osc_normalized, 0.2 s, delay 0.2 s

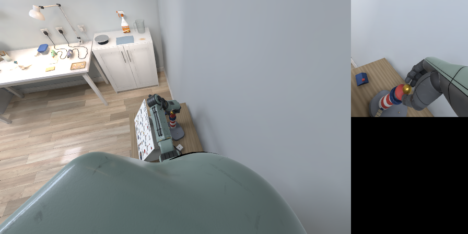R 518 370 1005, 1 0 -100, 92 -40 1, 32, tips 19 31 148, 31 81 150, 8 81 150, -13 48 78. Base. Head 35 58. Camera 87 40 1803, 44 30 -85, 57 -82 0

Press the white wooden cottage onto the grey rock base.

[-0.001, 0.006, 0.085, 0.000, 0.000, 0.000, 0.32, 0.008, -0.031, 0.004, 0.000, 0.036, -0.001, 0.000, 0.035, 0.000, 0.000, 0.000, 0.000, 0.000, 0.000, 0.000, 0.000, 0.000]
